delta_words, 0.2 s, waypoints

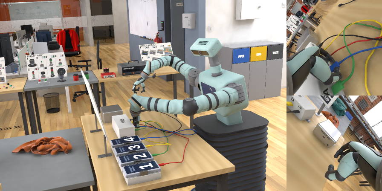R -60 565 2000, 1 100 0, -96 0 -28, 14, tips 14 21 90, 14 58 91, 6 36 62. L -71 662 1614, 4 100 -8, 27 -9 -96, 5, tips 15 -27 91, 15 -51 92, 5 -37 53. Base. Camera 696, -2 28 96, 100 5 0

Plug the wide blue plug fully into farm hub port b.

R right 0 close 1t500500500i500500500m500500500 L left 2 up 1 near 1 tipaway 1 cw 1 close 5t501482490i504517489m500500500 B500500500
